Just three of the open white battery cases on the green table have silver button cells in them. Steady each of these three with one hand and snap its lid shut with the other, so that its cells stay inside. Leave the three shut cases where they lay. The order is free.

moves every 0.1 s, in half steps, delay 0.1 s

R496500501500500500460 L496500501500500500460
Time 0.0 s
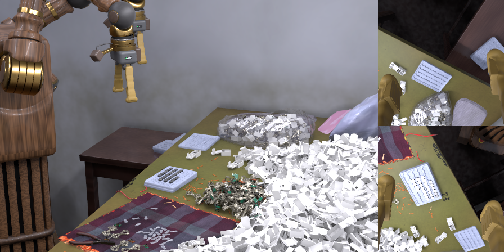C518 R451611665499600500460499592100e390521697 L453605749500600500460500592100e398557801

R500500502500500500460 L501504496495498497460
R505506505500498500460 L511514492490494489460
R515514516502494498460 L523526491483490480460
R525524529502490498460 L533538489476486473460
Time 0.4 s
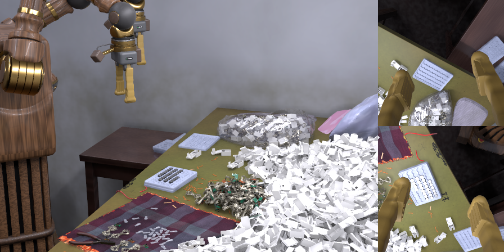C518 R452612665499600500460499592059e390521697 L455606749503600497459504591059e397557802

R538538541503488495479e561512499 L541544488469484468475
R548548553503484495500e571512489 L542548486467484467500
R558556562505482493500 L544548485467482467500
R558560566505480493500 L542548484467482467500
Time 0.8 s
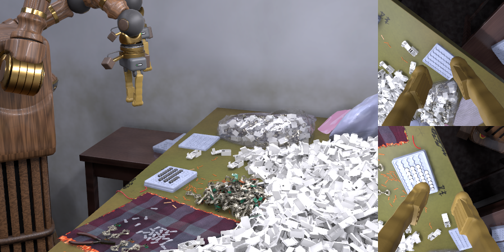C518 R458618672500600502453499588028e395522696 L461613747520596483453525585024e396562810

R561562568505480493500 L542548486466482465500
R561564568505480493500 L542548486466482465500
R561564568505480493500 L542548486466482465500
R561566568505480493500 L540548486466482465500
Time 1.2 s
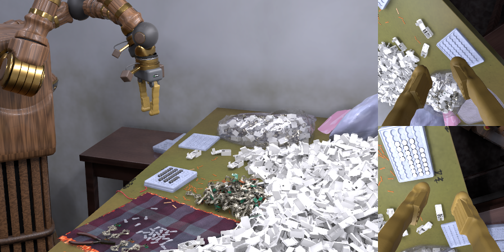C518 R469629683503600504444498583028e405524695 L469622745541586469452549573024e395569817

R558568566505480491500 L539550488466482465500
R558568566505480491500e590564521 L536550486466484465500
R558570564507480493500e588570523 L536550486467484467500
R558570564507480493500e588576523 L534550485467484467500
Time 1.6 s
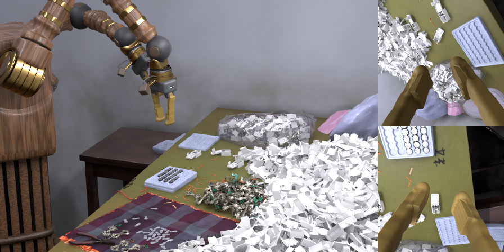C518 R479640694506600507435499576028e416530696 L476630743560569460457570557024e394578822

R556572562505480493500e586580521 L536550486467482467500
R554574561505480493500e582584520 L534550487466482465500
R551574557505480493500 L535548489466482465500
R548570551505482493500 L535550489466482465500
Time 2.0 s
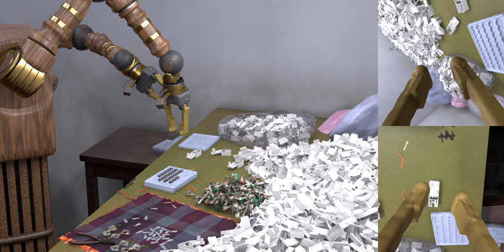C518 R488652704508599510427498568028e427539698 L483638741575549455467586539024e395598825

R539562545505484493500 L537548490466482463500e469686456
R532550536503488493500 L535550491468482462500e458688436
R522538527503490495500 L535550493468482462500e449686413
R515526518 L534552495468480464500
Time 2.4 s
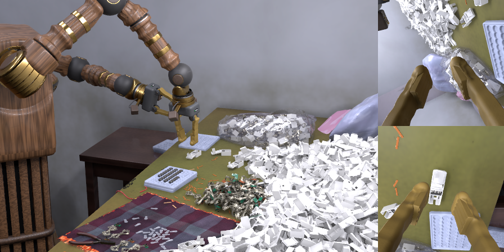C518 R495662711509599513421499561028e435548699 L489645739586525456482597519024e390626820

R507516509502496498500 L528548496471482468500
L520540497478484475500
L512530500485490484500
L504518499493494491500
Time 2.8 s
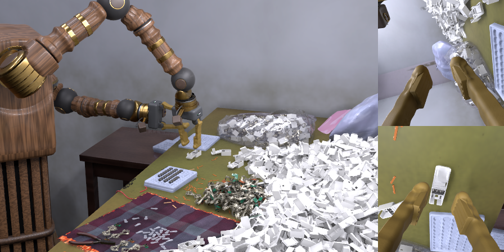C518 R497665713510599514420500560028e438552700 L494653739592504461497600503024e380652804

R498498498 L500506500
hold
hold
hold
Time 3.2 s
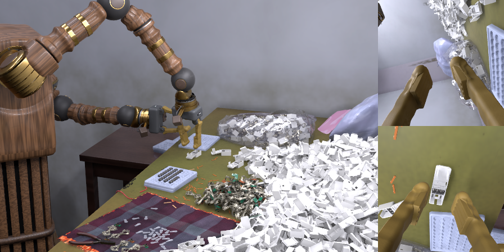C518 R497665713510598514420500559028e438552700 L495654739593500463500600500024e377657798

hold
hold
R495496497
L496496499
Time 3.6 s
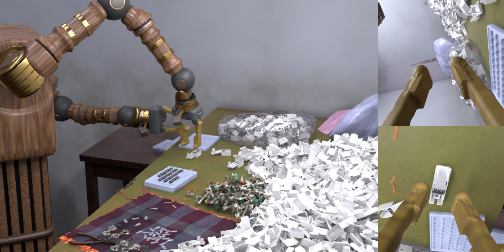C518 R497665713510598514420500559028e438552700 L495654739593500463500600500024e377657798

hold
R495498497
hold
hold
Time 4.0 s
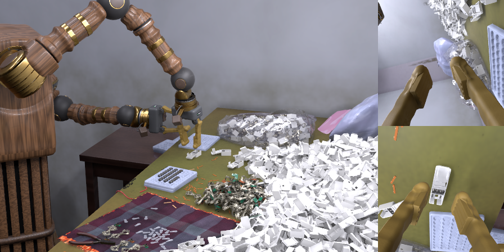C518 R496664713510598514420500559028e438551700 L495654739593500463500600500024e377657798

R498500498
R501504504500498500500
R505512509500496500500
R510526515500492500500
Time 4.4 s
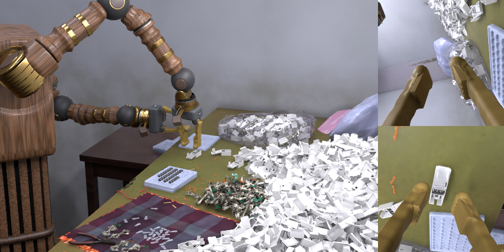C518 R497665713510599514419500559028e438552700 L495654739593500463500600500024e377657798

R513538518500490500500
R510542515500490500500
R508538511
R503528506
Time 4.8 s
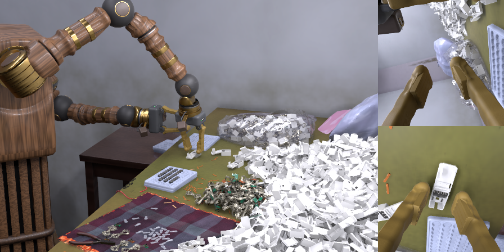C518 R499671716509599514416499555028e441557701 L495654739593500463500600500024e377657798

R501518504
hold
hold
R498500498
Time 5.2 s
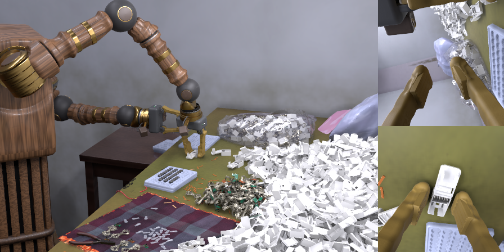C518 R499674717509599514416500554028e443560701 L495654739593500463500600500024e377657798

R498500498502500498486
hold
hold
R497500496500500500500
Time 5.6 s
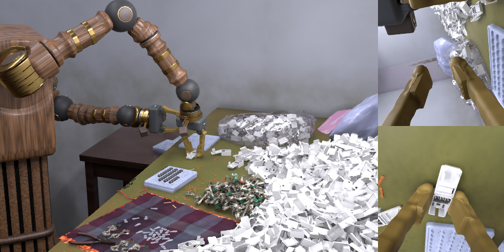C518 R500674717510598515416500554019e443560701 L495654739593500463500600500024e377657798

hold
R495500497500500500494
hold
hold
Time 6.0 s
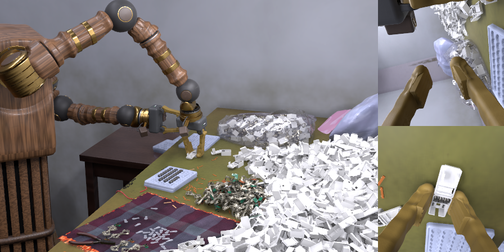C518 R500674717509598515416500554019e443560701 L495654739593500463500600500024e377657798

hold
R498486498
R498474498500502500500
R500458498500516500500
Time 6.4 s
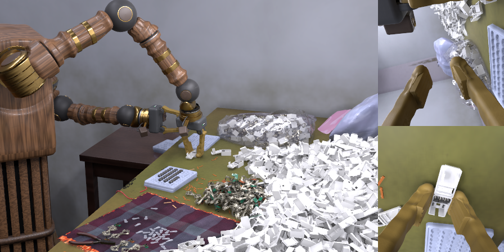C518 R499673717509598515416500554019e443560701 L495654739593500463500600500024e377657798

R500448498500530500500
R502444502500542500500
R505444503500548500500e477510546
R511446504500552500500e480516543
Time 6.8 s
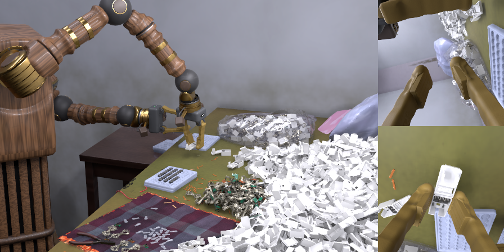C518 R500666717512598513426500567020e439556703 L495654739593500463500600500024e377657798

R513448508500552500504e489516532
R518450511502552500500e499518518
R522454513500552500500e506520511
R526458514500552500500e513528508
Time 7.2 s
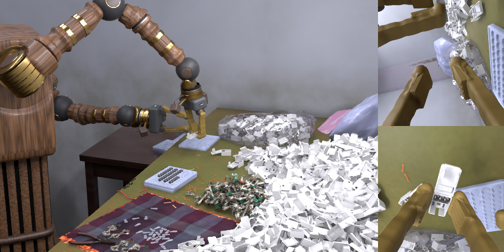C518 R503658719514599509448500585020e434553708 L495654739593500463500600500024e377657798

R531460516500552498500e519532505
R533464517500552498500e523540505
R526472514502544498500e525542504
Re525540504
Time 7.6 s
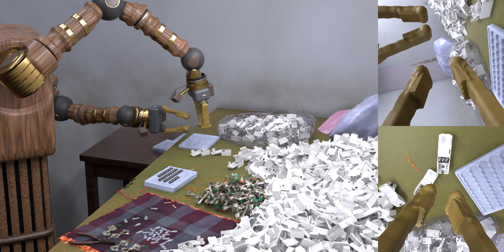C518 R509651722517598504477500597014e433554708 L495654739593500463500600500024e377657798

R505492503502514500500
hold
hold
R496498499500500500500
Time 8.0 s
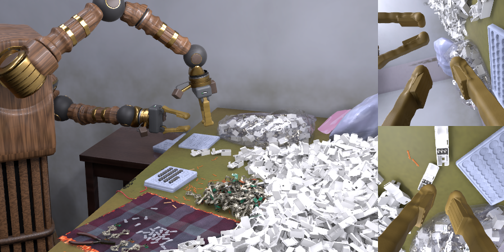C518 R510650723517598503483500599014e433554709 L495654739593500463500600500024e377657798

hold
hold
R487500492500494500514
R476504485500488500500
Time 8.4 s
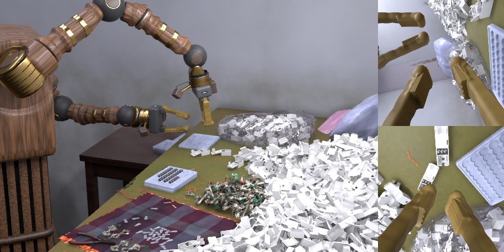C518 R510650722517598503483500599014e433554709 L495654739593500463500600500024e377657798

R460516478500476500500
R451532473500466500500
R456548476500460500500
R467558483500460500500
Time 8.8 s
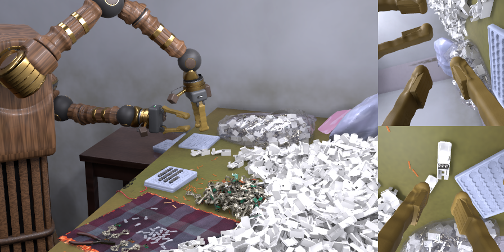C518 R504654719516599505470500595028e433551706 L495654739593500463500600500024e377657798

R480552491500468500500
R489540494500478500500
R493522497500488500500
L496496501
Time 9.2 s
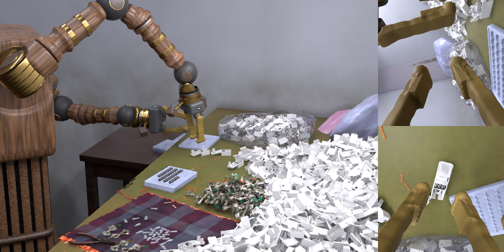C518 R501662718515599508454500589028e437552702 L495654739593500463500600500024e377657798

hold
hold
hold
R502506502
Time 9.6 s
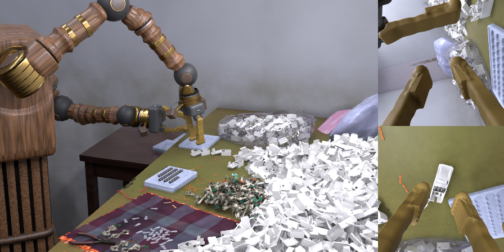C518 R501663718515599508452500588028e438553701 L494654739593500463500600500024e377657798

R509516505
R513532508
R518544509
R515546508
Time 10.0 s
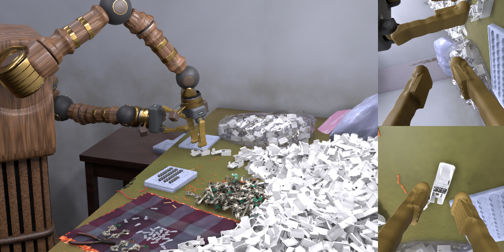C518 R503666719515599508452500588028e439555702 L495654739593500463500600500024e377657798

R511542506
R507530503
R502520502
hold
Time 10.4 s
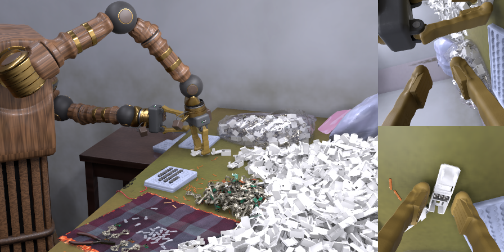C518 R505673720515599508452500588028e442562703 L495654739593500463500600500024e377657798

R498504498
hold
R496498499502500500486
hold
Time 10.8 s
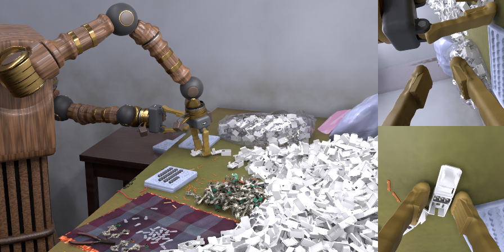C518 R506674720515599508452500588027e443563703 L495654739593500463500600500024e377657798

hold
R497498496
hold
R498498498500500498494
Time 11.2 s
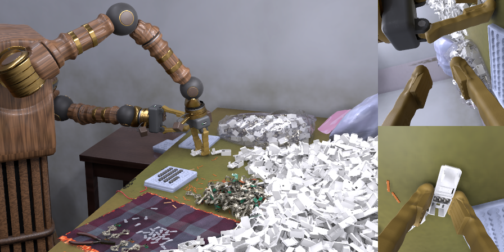C518 R506674720515599509452500588019e443563702 L495654739593500463500600500024e377657798

hold
R496498499
R496498499500500500500
hold
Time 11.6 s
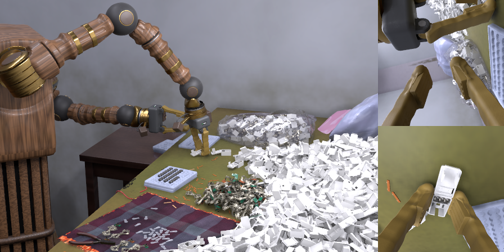C518 R506674720516598508452500588019e443563703 L495654739593500463500600500024e377657798

hold
hold
R497488496
R497474496500502500500
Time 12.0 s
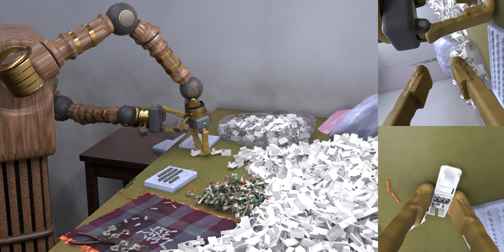C518 R506674720515598508452500588019e443563703 L495654739593500463500600500024e377657798

R498454498500514500500
R500440500500528500500
R504430501500540500500
R507428503500546500500
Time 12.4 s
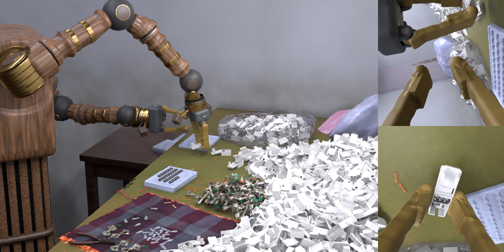C518 R506667720516598507460500592019e441560704 L495654739593500463500600500024e377657798

R513428508500548500500
R520432511500548500500
R529436516500550500500
R533444519500550500500e517550518 L500498498
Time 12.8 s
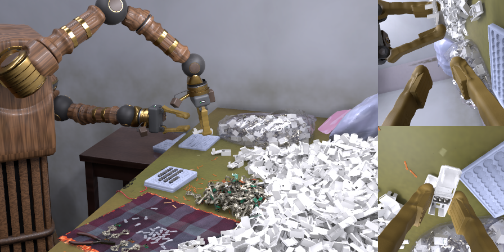C518 R509656722517599502486500599019e435556708 L494654739593500463500600500024e377657798

R536448525500550500500e527556506 L507498495
R535450529500550498500e533560501 L519496491
R517454534502550498500e527554506 L534492485
R497460537502548498500e523544507 L546492481
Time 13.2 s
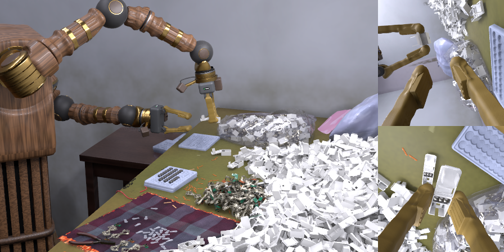C518 R515648726517599497514501599019e435559711 L497654738593500463500600500024e378657797

R480472531502540500500e513534508 L543490479
R471484523500530500500e511528506 L532494483
R475492512 L517494489
hold
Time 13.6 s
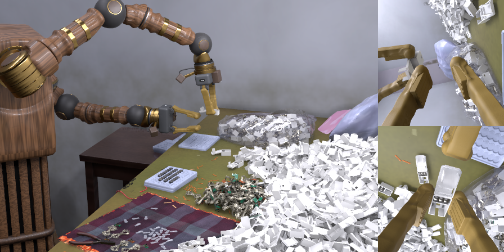C518 R513644731516598493536500593019e433559713 L504653735593500463500600500024e384654791

hold
hold
hold
L502488500500500500504
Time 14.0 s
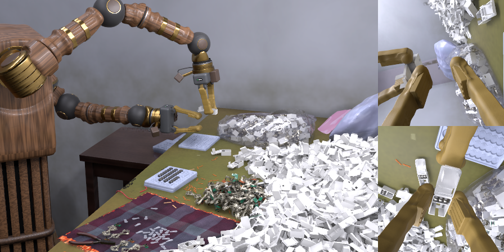C518 R512644732516598493537501593019e433559713 L504653735593500463500600500024e385654791

L504480499500500500512
L502470500
L498464500500500500507
L498456498
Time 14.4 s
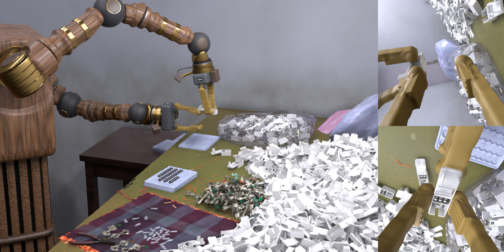C518 R512644732516598493537501593019e433559713 L505650735593500463500600500039e386652792

L504452497
L515454492
L527458488
L536470484
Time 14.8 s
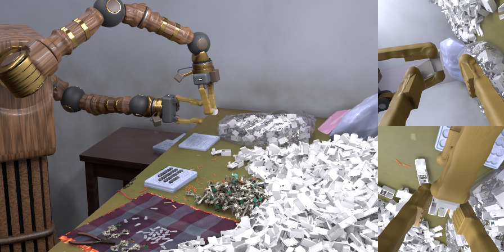C518 R512644732516598493537501593019e433559713 L507643734593500463500600500043e390647794

L542482482500500500496
L542494482
L540502482500500498490
L528506486
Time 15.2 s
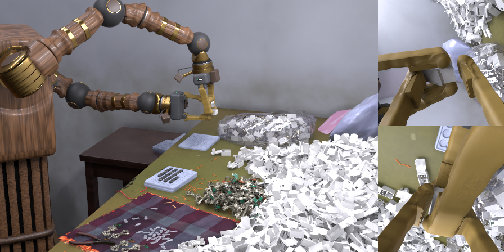C518 R513644732516598493537500593019e433559713 L515641731593500463500600500030e395643788

L517508491
L505504495
hold
hold
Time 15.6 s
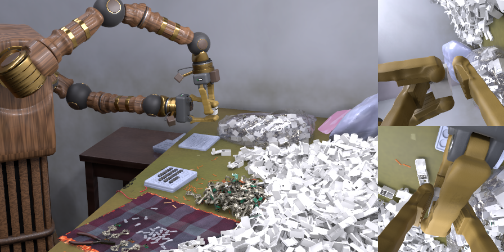C518 R512644732516598493537501593019e433559713 L517643730593499463500600500030e396642783

L494494501500500500479
L494494501
hold
hold
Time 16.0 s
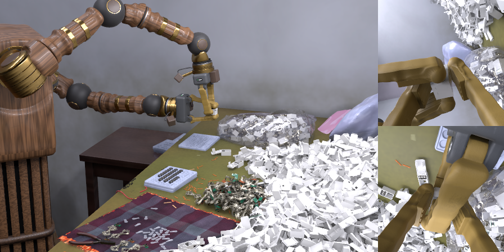C518 R512644732516599493537500593019e433559713 L517643730593500463500600500016e396642783

hold
hold
L494496501502498500493
hold
hold
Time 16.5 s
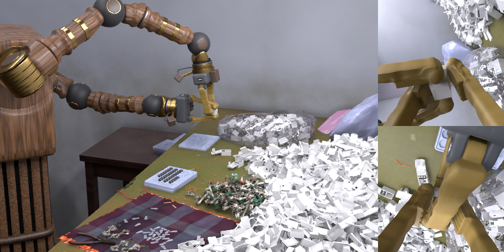C518 R512644732516599493536500593019e433559713 L517643730593500463500600500015e396642783

hold
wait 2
L494496501500500500540
L494496503500500500540
L494496503500500500540
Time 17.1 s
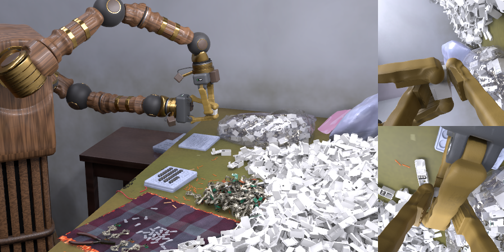C518 R512644732516599494536500593019e433559713 L517643730593500463500600500016e396642783

L496496503500500500536
L496494501
hold
L488494502
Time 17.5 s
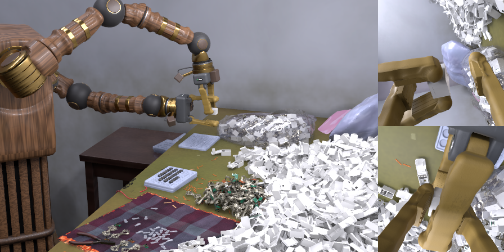C518 R513644732516598493537501593019e433559713 L517643730593500463500600500064e396642783

L479496507
R499498496 L458496516
R511498490 L431496528
R517502481502490500500 L412504535
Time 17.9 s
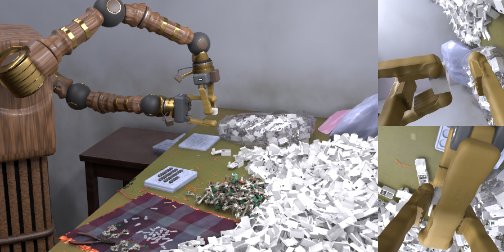C518 R513644732516599493537501593019e433559713 L515643731593500463500600500064e395643786

R516508473502476500500 L402520537
R505514469502462500500 L412534531500500500460
R491520467500454498500 L431544525
R479522469500450498500 L454544515
